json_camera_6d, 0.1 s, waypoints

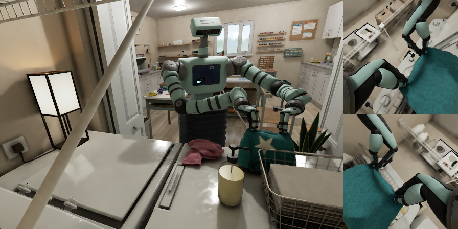R 321 57 658, -3 96 -28, 2 -28 -96, 0, tips 13 33 105, 17 45 106, 4 46 105. L 416 64 624, -30 94 -18, 64 34 69, 0, tips 10 -37 105, 19 -40 105, 3 -49 105. Base. Camera 470, -6 -93 -35
{"right": {"position": [0.321, 0.057, 0.658], "rotation": [0.999, 0.033, 0.009, 0.018, -0.284, -0.959], "gripper": 0.000, "thumb": [0.013, 0.033, 0.105], "index": [0.017, 0.045, 0.106], "middle": [0.004, 0.046, 0.105]}, "left": {"position": [0.416, 0.064, 0.624], "rotation": [-0.703, -0.093, 0.705, 0.644, 0.336, 0.687], "gripper": 0.000, "thumb": [0.010, -0.037, 0.105], "index": [0.019, -0.040, 0.105], "middle": [0.003, -0.049, 0.105]}, "base": [0.000, 0.000, 0.000]}

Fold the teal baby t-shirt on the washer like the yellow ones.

{"right": {"position": [0.330, 0.060, 0.680], "rotation": [1.000, 0.031, 0.006, 0.015, -0.293, -0.956], "gripper": 0.000, "thumb": [0.015, 0.057, 0.094], "index": [0.016, 0.026, 0.098], "middle": [0.003, 0.040, 0.101]}, "left": {"position": [0.424, 0.068, 0.645], "rotation": [-0.706, -0.089, 0.703, 0.641, 0.343, 0.687], "gripper": 0.000, "thumb": [0.015, -0.059, 0.094], "index": [0.015, -0.025, 0.097], "middle": [0.003, -0.041, 0.102]}, "base": [0.000, 0.000, 0.000]}
